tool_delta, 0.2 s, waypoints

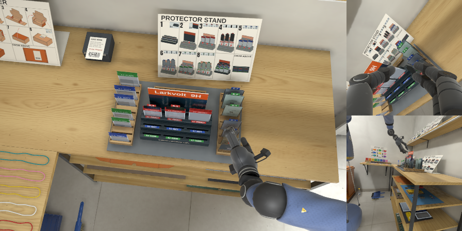R 215 1084 335, -4 60 80, 54 68 -49, 44, tips 0 -34 176, 15 32 178, -15 32 178. Base. Camera 2200, 0 93 36, 100 0 0

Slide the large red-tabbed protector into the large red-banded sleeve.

R499502501501507470499t500500500i500500500m500500500 B500500500
